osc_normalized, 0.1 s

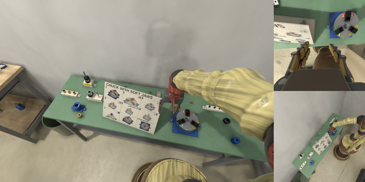R 416 99 259, 0 -2 -100, 0 -100 2, 71. Base. Camera 47 208 919, 58 12 -81, 21 -98 0

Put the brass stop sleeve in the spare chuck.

[-0.018, 0.171, -0.011, 0.000, 0.000, 0.000, 0.28, 0.000, 0.000, 0.000]
